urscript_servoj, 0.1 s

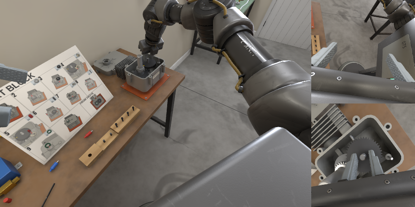R joints 99 22 -120 48 -55 14 -58, 766 -332 152, 36 3 -93, 3 -100 -1, 25. L joints 95 39 -38 132 -65 34 -47, 332 68 480, -13 -81 -56, -96 -3 26, 110. Torso joints 731. Base. Camera 119 -36 622, 57 -30 -77, -47 -88 0
servoj([1.7247, 0.3863, -2.1003, 0.8392, -0.9515, 0.2497, -1.0134]) # right
rq_move(196) # right
servoj([1.6659, 0.6766, -0.6627, 2.3048, -1.1291, 0.5964, -0.8137]) # left
rq_move(0) # left
set_torso([0.731])
set_base([0.000, 0.000, 0.0000])

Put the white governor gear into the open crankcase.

servoj([1.8123, 0.3872, -2.1789, 0.8723, -0.9600, 0.2989, -1.0333]) # right
rq_move(129) # right
servoj([1.6674, 0.6770, -0.6614, 2.3056, -1.1287, 0.5976, -0.8115]) # left
set_base([0.000, 0.000, -0.0005])
